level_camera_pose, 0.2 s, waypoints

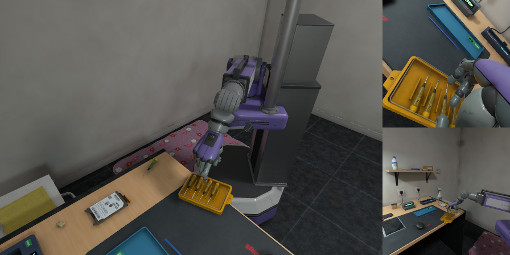R 67 558 534, 2 100 4, -56 4 -83, 40, tips 17 24 104, 23 94 112, 5 63 113, -9 31 78, -19 32 70. Camera 625, 0 58 81, 100 -1 0
R517640384502600504444504417040t500500500i500500500m500500500r500500500l500500500

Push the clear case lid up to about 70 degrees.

R517640384502600504444504417051t500499500i501513497m500513505l500500501
